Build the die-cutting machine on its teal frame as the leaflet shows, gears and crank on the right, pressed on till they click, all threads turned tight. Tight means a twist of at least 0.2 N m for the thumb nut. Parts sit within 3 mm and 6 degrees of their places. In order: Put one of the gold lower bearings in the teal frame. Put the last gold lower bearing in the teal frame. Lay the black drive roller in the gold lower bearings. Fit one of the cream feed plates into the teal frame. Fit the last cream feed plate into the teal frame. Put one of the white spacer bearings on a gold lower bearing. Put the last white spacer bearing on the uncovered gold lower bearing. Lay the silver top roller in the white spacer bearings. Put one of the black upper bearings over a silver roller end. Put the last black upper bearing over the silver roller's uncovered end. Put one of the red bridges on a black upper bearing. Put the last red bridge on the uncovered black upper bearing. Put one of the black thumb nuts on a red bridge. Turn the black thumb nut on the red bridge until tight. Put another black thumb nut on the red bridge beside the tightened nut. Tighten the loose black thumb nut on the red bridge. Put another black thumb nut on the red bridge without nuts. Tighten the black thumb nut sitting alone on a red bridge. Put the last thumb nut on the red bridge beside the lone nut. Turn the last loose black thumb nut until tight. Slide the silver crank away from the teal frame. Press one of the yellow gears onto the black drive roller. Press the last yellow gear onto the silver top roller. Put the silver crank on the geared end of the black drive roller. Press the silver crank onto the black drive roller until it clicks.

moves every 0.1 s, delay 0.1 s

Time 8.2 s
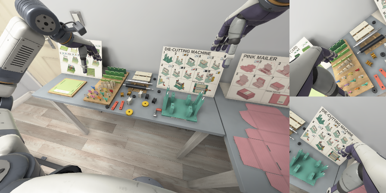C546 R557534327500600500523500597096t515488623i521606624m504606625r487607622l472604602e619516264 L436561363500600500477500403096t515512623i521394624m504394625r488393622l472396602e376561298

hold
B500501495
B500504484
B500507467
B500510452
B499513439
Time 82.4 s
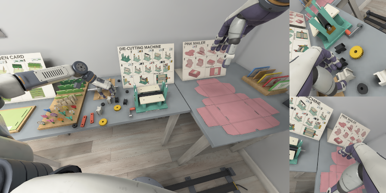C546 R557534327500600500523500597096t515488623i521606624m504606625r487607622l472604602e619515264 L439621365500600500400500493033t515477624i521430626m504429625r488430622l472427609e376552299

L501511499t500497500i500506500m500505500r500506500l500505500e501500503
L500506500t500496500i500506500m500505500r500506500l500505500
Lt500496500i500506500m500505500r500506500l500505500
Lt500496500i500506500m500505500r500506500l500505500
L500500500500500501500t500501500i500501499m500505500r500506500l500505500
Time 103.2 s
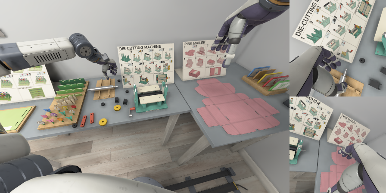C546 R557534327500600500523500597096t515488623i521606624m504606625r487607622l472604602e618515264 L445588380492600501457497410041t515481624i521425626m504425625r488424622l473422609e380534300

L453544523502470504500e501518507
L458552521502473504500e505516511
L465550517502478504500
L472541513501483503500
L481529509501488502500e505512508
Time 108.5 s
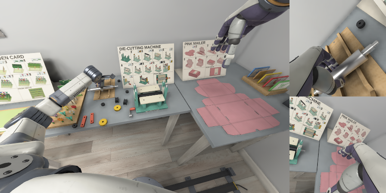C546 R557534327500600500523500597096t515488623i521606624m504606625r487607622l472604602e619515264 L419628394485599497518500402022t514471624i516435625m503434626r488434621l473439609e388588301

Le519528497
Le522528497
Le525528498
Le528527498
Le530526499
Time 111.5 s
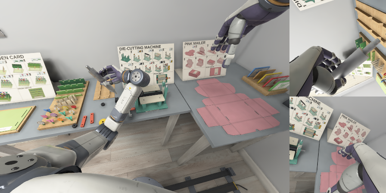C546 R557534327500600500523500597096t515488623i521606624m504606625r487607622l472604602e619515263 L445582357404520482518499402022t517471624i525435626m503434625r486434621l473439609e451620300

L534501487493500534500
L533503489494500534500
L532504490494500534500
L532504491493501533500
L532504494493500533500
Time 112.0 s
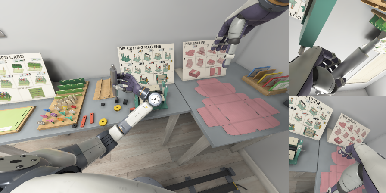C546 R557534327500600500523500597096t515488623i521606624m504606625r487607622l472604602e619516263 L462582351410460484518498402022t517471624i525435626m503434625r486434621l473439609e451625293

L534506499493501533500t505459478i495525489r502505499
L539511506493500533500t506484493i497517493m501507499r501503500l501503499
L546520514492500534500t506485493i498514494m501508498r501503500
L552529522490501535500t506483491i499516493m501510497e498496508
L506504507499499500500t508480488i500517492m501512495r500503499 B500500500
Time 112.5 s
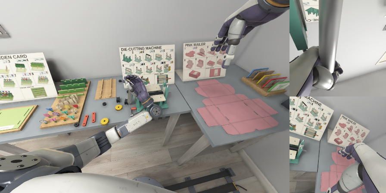C546 R557533328501600501523499597096t515488623i521606624m504606625r487607622l472604602e621516266 L475577351437424486520501402000t511447616i519449622m503442624r488441620l473441608e446626295

L506503507499500501500i500517492m501513495
Lt507480488i498517492r500502500
L505505506t507479487i498518491m502513494
L505505505501499498500t506479486i499517492r500501500
Lt505481487i499516493m501512495r500501500
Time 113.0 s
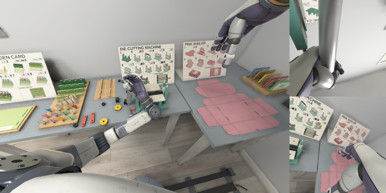C546 R557533327500600500523500597096t515488623i521606624m504606625r487607622l472604602e619516265 L473576349438422487519501402000t513447617i521451623m504443625r488444620l473441608e443626293

L503505506501501496500t504487491i500512495m500512495l499500500
L501506506502503494500t505493495i503508498m500510496r500499501l499499501
L500506505503503492500t505500499i504503501m501507497
L499506505504503492500t503507502i503498502m501505498r500498501
L499505505504504491500t500512504i500494502m501502499r500498501
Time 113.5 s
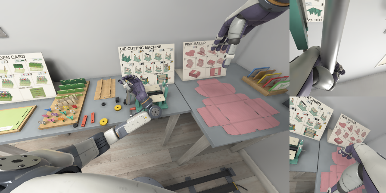C546 R557534327500600500523500597096t515488623i521606624m504606625r487607622l472604602e619516264 L472577349434426488516501401000t512451617i523452625m504445625r488443621l472440609e442626292

L498505505504504491500t501509503m500502499l500501500
L498505504504503491500m500501500
L498504504505503491500t501498500i500499500m500501500
L497504503505503491500t501497500i499500500m500501500l500501500
L497503503504503491500t501497501i499500500
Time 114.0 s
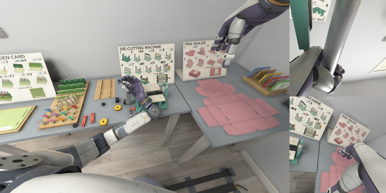C546 R557534327500600500523500597096t515488623i521606624m504606625r487607622l472604602e619516264 L470579350425434490509504401000t513460620i522451625m504447625r488442621l472441609e442627291

L497503503504502490500
L496503503504502490500t502498501l500501500
L496504503504502491500t502497500i500501500
L496504502504503491500t501501500i500499500m500499500
L496504502504503491500t501501500i500501500
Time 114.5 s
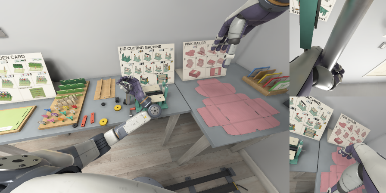C546 R557534327500600500523500597096t515488623i521606624m504606625r487607622l472604602e619516264 L467581350418444491505509400000t514458622i522449626m504448625r488442621l472442609e443627291

L496504502503502491500i500501500
L495504502503502492500t502492498i499505498m500502499r500501500l500501500
L495505502503502492500t502491498i499506498m500503499
L495505502503502492500t502493498i499504498m500502499
L495504501503502492500m500501500l500501500
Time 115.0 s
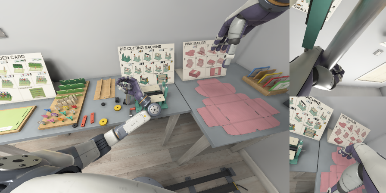C546 R557534327500600500523500597096t515488623i521606624m504606625r487607622l472604602e618516264 L465583350411455493502513401000t513457622i522451625m504448624r488442621l472443609e443627290

L495504501503502493500t503489496i499506497m500503499r500501500
L496504501503502493500t504487496i499507497l500501500
L496504501503502493500t504486495i499507496r500502499l500501500
L496504501503502493500t504485494i499508496m501504498
L496504501503502493500t505483494i499509496l500501500
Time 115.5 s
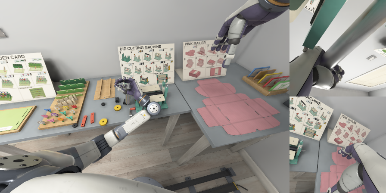C546 R557534327500600500523500597096t515488623i521606624m504606625r487607622l472604602e618516264 L463585351406468494500518402000t513457622i521452625m504449624r488444621l472444609e444628289

L497504502502502493500t505482493m501505498l500501500
L497504502502501494500t505482493i498509496l500501500
L497505502503501494500t505481492i497511494m500506497l500502500e499499501
L496505501503501494500t505481492i497513494m500507497
L497502501502501496500t506480491i500515494
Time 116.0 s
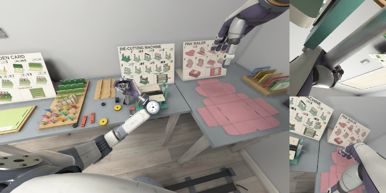C546 R557534327500600500523500597096t515488623i521606624m504606625r487607622l472604602e618516264 L461588351402479496499522403000t511454622i518449625m504448625r488445620l472446609e445628288

Lt507479490i503516493m501508496r500501500l501502499
Lt507478489i503518492
Lt507477488m501509495
Lt507477488i500517492r500501500
L499500502500503500500t507480490i500514493m501508496l500499500
L498500504499508499500t505493497i500504497m501501498r500497500l499495501
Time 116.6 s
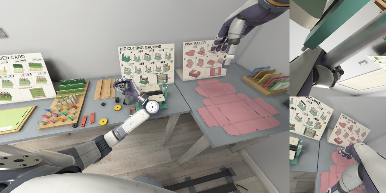C546 R557534327500600500523500597096t515488623i521606624m504606625r487607622l472604602e619516264 L461588351402482497499523403000t512453621i520451625m504448625r488446620l473448608e444628288

L496500506498512499500t503509502i500492500m500494500r500494501l498491501
L495500507497514499500t503514503i501490500m500492500r499493501l500492500
L494500508497516499500t503516503l500493500
L495500509497517499500t502512502
L495500509497516498500t501508501
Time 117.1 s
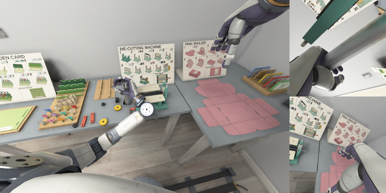C546 R557534327500600500523500597096t515488623i521606624m504606625r487607622l472604602e619516264 L459588355403484517480520404010t515465624i521441625m504440625r487439621l473439609e437629285

L495500509497516498500
L496501508496516498500t500501500e472496495
L497502508496516498500t500499500
L498502508496516498500t500498500
L499502508496516498500t499497500
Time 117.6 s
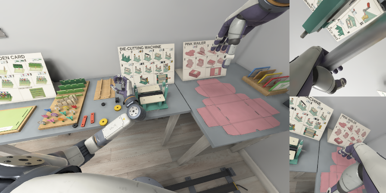C546 R557534327500600500523500597096t515488623i521606624m504606625r487607622l472604602e619516264 L457589361411489545454515413018t516472625i521439625m504439625r487438621l472436609e424628283

L499502508495516497500t499497500
L498503508495515497500t499497500
L498502508496515497500t500497500
L499502507496513498500
L500502506496511498500t500498499
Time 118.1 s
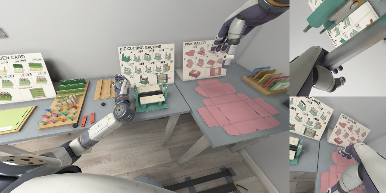C546 R557534327500600500523500597096t515488623i521606624m504606625r487607622l472604602e619516264 L457591365426497568433512427014t515468625i521439625m504439625r487438621l472436609e410624280

L500502505497508498500
L500502504497506498500
L500502504497506498500
L500502504497506499500
L500503504497506499500t500501500
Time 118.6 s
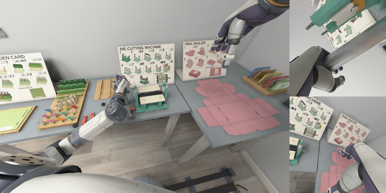C546 R557534327500600500523500597096t515488623i521606624m504606625r487607622l472604602e619516264 L458592368437504578423510437012t515466624i521439625m504439625r487438621l472436609e403620280

L500503504497506499500
L501503504497506498500
L500502504497505498500
L500502504497505498500e488490502
L500502504497506499500t500500501
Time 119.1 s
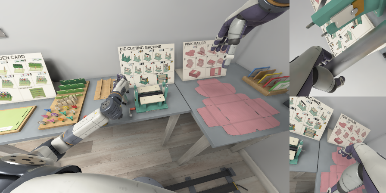C546 R557534327500600500523500597096t515488623i521606624m504606625r487607622l472604602e619516264 L458593370445509583417509445013t515467624i521439625m504439625r487438621l472436609e397616280

L501503504497506499500
L501502504497506498500
L501502503497506498500t500497499
L501502503497506498500m500502499r501500500
L501503503497506499500t500497499
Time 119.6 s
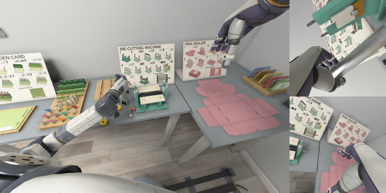C546 R557534327500600500523500597096t515488623i521606624m504606625r487607622l472604602e619516264 L459595373454515588412509453016t515469625i521439625m504438626r487438621l472436609e391611280

L501503503497506499500t500497499i500501500m500503498r501501500
L501504503497505499500
L501503502498504499500t501497499
Li500502500
Lt501496500m500503499
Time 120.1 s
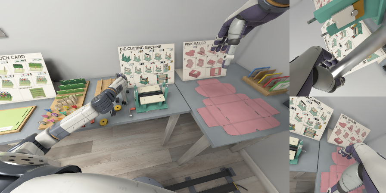C546 R557534327500600500523500597096t515488623i521606624m504606625r487607622l472604602e619516264 L459595375462519591409509460015t515468624i521439626m504438625r487438622l472436609e387606281

hold
Lm500503499
Lr501502499
Lr500492500l500491500
Lr501488500l501483500
Lm500503499r502488499
Lt501496499r500487500l501490500
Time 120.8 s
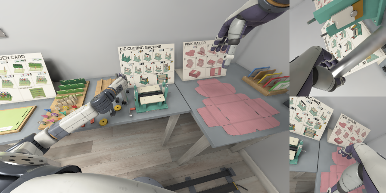C546 R557534327500600500523500597096t515488623i521606624m504606625r487607622l472604602e619516264 L459596375463520591408509461014t515468625i521439626m504439625r488431622l472427610e387606281

Ll500494500
Lr499496500l499495500
Lr499500500
hold
hold
L501500499
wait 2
L504505496t500498500m500501500
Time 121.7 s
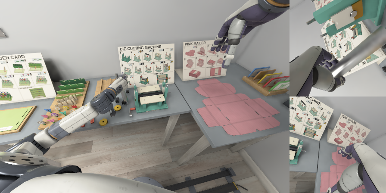C546 R557534327500600500523500597096t515488623i521606624m504606625r487607622l472604602e619516264 L459596375463520591408509461013t515468625i521439626m504439625r487419622l472414609e387606281

L506509492t500501500i500500501m500499500
L507512489501500500500t500502500i500498500m500498500r500498500l500499500
L506512489501500501500t500504500i500496500m500496500r500495500l500498500
L507512489i500496499r500498500
L507512489501500501500m500499499r500503500l500502500
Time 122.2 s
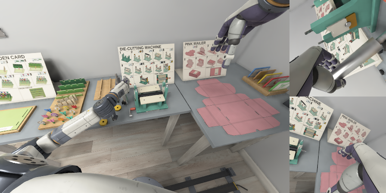C546 R557534327500600500523500597096t515488623i521606624m504606625r487607622l472604602e619516264 L461601371463519591408508461024t514474626i521436626m504435626r487416622l472413609e388609278

L507512489t501497499r500507500l500506500
L506512490t501497499i500499500r500509500l500508500
L505511492i500499500r500509500
L504509493501500501500i500501500r500509500l500507500
L503506496i500501500r500508500l500509500
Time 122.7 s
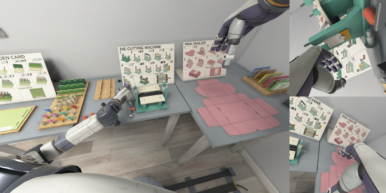C546 R557534327500600500523500597096t515488623i521606624m504606625r487607622l472604602e619516264 L465607366463518591408508461023t515472625i521433626m504435625r487427622l472421609e391614273

Ll500510500
hold
hold
hold
hold
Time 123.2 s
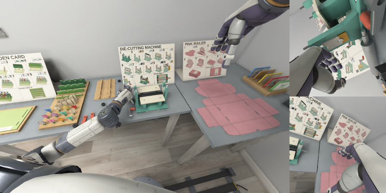C546 R557534327500600500523500597096t515488623i521606624m504606625r487607622l472604602e619516264 L465608365463517591408508461022t515472625i521434626m504435625r487434622l472432609e391615271

L497497503495499498500t500509500i500491500m500491500r500491500l500491500
L494495506490499495500
L491492509485498492500
L489491511481498491500t500503500
L488489512478498490500
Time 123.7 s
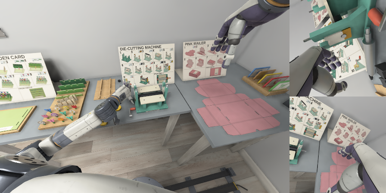C546 R557534327500600500523500597096t515488623i521606624m504606625r487607622l472604602e619516264 L462606368463533587410509458040t515480625i521426626m504426625r487425622l472423610e390612276

L488490513477498490500
L490494514477498489500
L493498514478498489500
L498505515478498489500
L502510516478498489500
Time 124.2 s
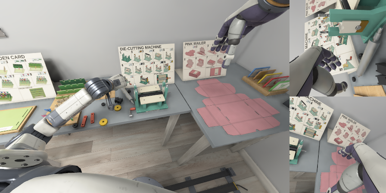C546 R557534327500600500523500597096t515488623i521606624m504606625r487607622l472604602e619516264 L458604374470569565412507452041t515481625i521425626m504426625r487425622l472423609e387601289

L505514518478498489500
L506516518478498489500
L506518518478498490500
L506518517479498490500
L506515515482498491500
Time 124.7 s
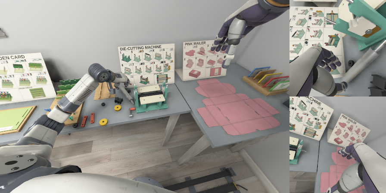C546 R557534327500600500523500597096t515488623i521606624m504606625r487607622l472604602e619516264 L461613382483593532415503447041t515481625i521425626m504426625r487425622l472423609e395600299

L505511511486498493500
L503508508490499496500
L502505505494499497500
hold
L500501501
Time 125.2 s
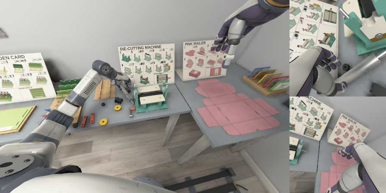C546 R557534327500600500523500597096t515488623i521606624m504606625r487607622l472604602e619516264 L463618385492599513417500445041t515481625i521425626m504426625r487425622l472423609e403600306

hold
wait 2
L504507493501500501500t500499500i500501500m500501500r500501500l500501500
L508515487502500502500
L511521483503501502500
L509521487503501502500
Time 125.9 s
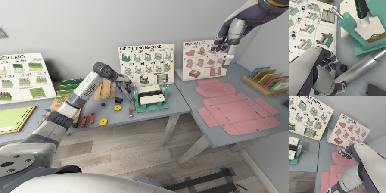C546 R557534327500600500523500597096t515488623i521606624m504606625r487607622l472604602e619516264 L464621383490599514417500444039t515480625i521426626m504426625r487425622l472424609e402602304

L505522492
L502520497
L498514500
L496507502
L493502504
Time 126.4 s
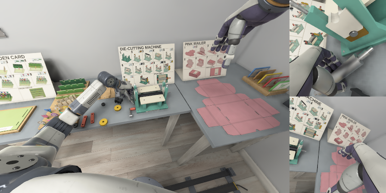C546 R557534327500600500523500597096t515488623i521606624m504606625r487607622l472604602e619516264 L467631379489598517416500445039t515480625i521426626m504427625r487426622l472424609e402606299

L493501504
L494500504
L494500503
hold
hold
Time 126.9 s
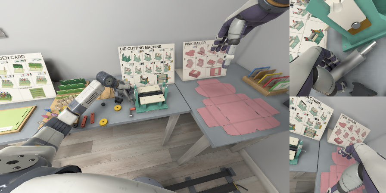C546 R557534327500600500523500597096t515488623i521606624m504606625r487607622l472604602e619516264 L463631381489598517416500445039t515480625i521426626m504426625r487426622l472424609e400605299

hold
hold
hold
hold
L501500500
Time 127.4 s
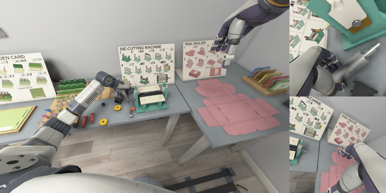C546 R557534327500600500523500597096t515488623i521606624m504606625r487607622l472604602e619516264 L463631381489598517416500445039t515480625i521426626m504426625r487426622l472424609e400605299

hold
hold
hold
hold
hold
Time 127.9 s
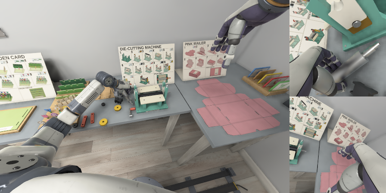C546 R557534327500600500523500597096t515488623i521606624m504606625r487607622l472604602e619516264 L463631381489598517416500445039t515480625i521426626m504426625r487426622l472424609e401605299

hold
hold
hold
hold
hold
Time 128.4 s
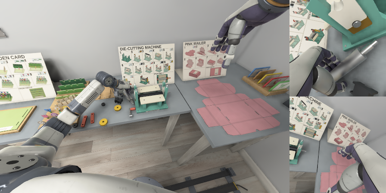C546 R557534327500600500523500597096t515488623i521606624m504606625r487607622l472604602e619516264 L463631381489598517416500445039t515480625i521426626m504426625r487426622l472424609e401605299

hold
Lt500494500i500506500m500505500r500506500l500504500
hold
Lt500495500i500503500m501500500r500506500l500504500
Lt500495500i500500499m500498500r500499499l500505500
Lt500498499i500503499m500501499r500501500l500507500
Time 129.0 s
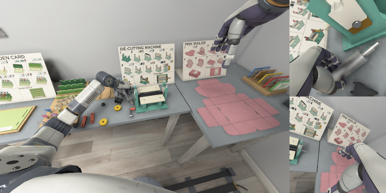C546 R557534327500600500523500597096t515488623i521606624m504606625r487607622l472604602e619516264 L463631381489598517416500445030t515475625i521431626m504430625r487432622l472428609e400605299

Lt501484495i499511497m500507498r501503499
Lt503468487i499520495m500511497r501504499
Lt505457478i499525491m500513496r501507498
Lt505459479
Lt505459479i499525490m501513496l500501500
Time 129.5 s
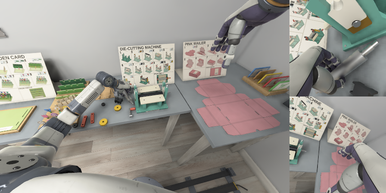C546 R557534327500600500523500597096t515488623i521606624m504606625r487607622l472604602e619516264 L463631381489598517416500445023t515470624i521433625m504432625r488432621l472435610e401605299

hold
hold
L500495500
L500484500
L500468500
L501447500
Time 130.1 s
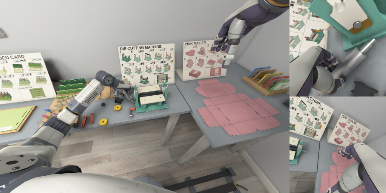C546 R557534327500600500523500597096t515488623i521606624m504606625r487607622l472604602e619516263 L463629381489598516416499445023t517470624i520433625m504433625r488434621l472436610e401605299

L501431499
L501426499
L503428499500498500500
L510437496500493500500
L515447494500489500500
